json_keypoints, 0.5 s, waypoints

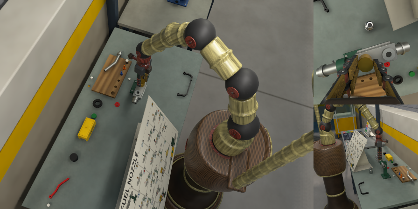R 526 -292 217, 0 1 -100, 33 95 1, 37. Base. Camera 374 526 1556, 2 -46 -89, -97 -23 9
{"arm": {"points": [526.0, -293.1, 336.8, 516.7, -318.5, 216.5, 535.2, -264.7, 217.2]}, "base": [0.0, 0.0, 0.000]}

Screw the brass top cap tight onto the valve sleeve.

{"arm": {"points": [526.3, -291.8, 336.9, 514.1, -322.5, 216.8, 537.4, -259.7, 217.0]}, "base": [0.0, 0.3, 0.000]}
